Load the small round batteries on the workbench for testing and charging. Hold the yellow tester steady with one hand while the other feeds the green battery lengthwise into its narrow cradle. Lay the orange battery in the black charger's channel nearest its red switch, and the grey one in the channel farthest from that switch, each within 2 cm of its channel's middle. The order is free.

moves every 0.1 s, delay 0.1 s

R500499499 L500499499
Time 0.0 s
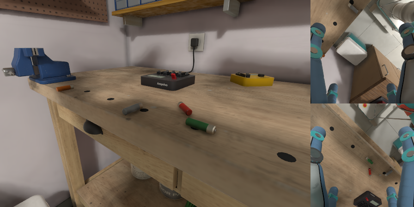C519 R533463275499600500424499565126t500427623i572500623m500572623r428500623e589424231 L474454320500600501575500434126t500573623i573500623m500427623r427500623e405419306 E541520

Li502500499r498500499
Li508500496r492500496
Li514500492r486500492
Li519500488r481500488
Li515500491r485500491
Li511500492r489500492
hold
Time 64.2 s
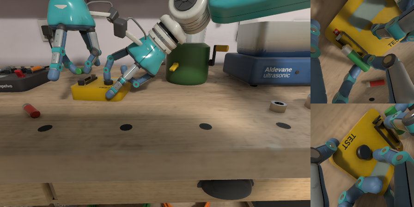C523 R477525337429570506509500600095t500448625i530500623m500556625r517500579e577476297 L459514336500600500600500491010t500512622i579500620m500488623r416500618e401470293 E500523

L499505501
L500504500
L500503500
L500502501
L500501502
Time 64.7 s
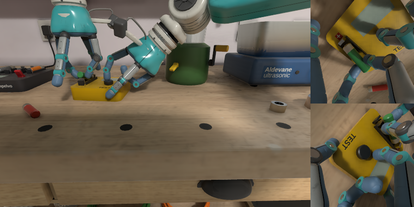C523 R477525337429570506509500600095t500448625i530500623m500556625r517500579e577476297 L458517337500600500600500492010t500511622i579500620m500488623r416500618e401471293 E500523

L501501501
L501502500
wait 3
Lt500498499m500504498r499500499
Lt500501500m500501500r499500500
L500500499t500502500m500499500
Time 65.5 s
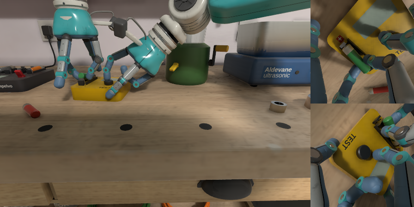C523 R477525337429570506509500600095t500448625i530500623m500557625r517500579e577476298 L458518338500600500600500492010t500512622i579500620m500488623r416500618e402472293 E500523

Lt500503500m500497500r499500499
L500499499
Lt500501500
L500497500t500501500i506500496r496500498
L500493500i511500493m500499500r492500494
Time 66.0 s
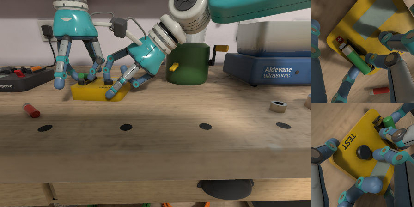C523 R477525337429570506509500600095t500448625i530500623m500557625r517500579e577476297 L458518338500600500600500492016t500515622i580500620m500485623r415500618e402472293 E500523

L500490499i511500493r490500493
L500490499t500501501i511500492r492500493
L500492499i508500494r494500495
Lm500499500
hold
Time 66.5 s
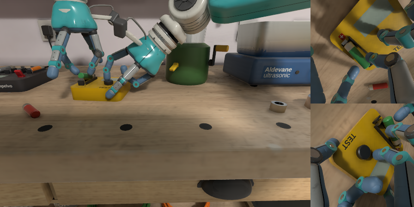C523 R477525337429570506509500600095t500448625i530500623m500557625r517500579e577476297 L458515338500600500600500492018t500516623i594500610m500485623r405500610e402470293 E500523

Li501500499
hold
Lt500494500m500504501
hold
Lt500494500m500505500
Lt500494500m500506500
Lt500494500m500506500
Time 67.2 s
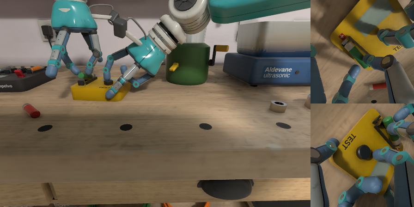C523 R477525337429570506509500600095t500448625i530500623m500557625r517500579e577476297 L458515338500600500600500492009t500510624i595500610m500488624r404500609e402470293 E500523

Lt500494500m500506500
Lt500500499m500507499
Lt500494496m500508495
Lt500493496i500500499m500510494r503500502
Li499500500r504500503
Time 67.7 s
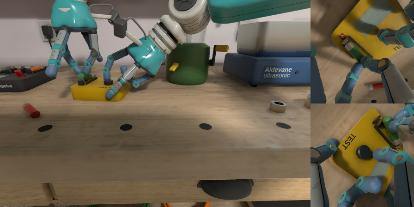C523 R477525337429570506509500600095t500448625i530500623m500557625r517500579e577476297 L458514338500600500600500492000t500505623i595500610m500493624r404500609e402470293 E500523

L500501499r504500503
L500503499i501500500
L500505499r502500502
L500508499
L500510499i500500499
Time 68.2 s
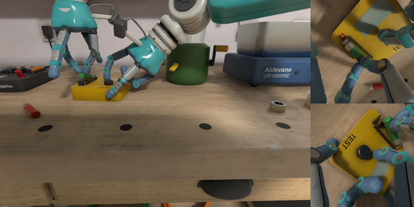C523 R477525337429570506509500600095t500448625i530500623m500557625r517500579e577476298 L458515338500600500600500492000t500505623i592500612m500493623r408500612e402470293 E500523

L500510499i498500502m500509495r501500501
L499510499
hold
L499505499i500500499
hold
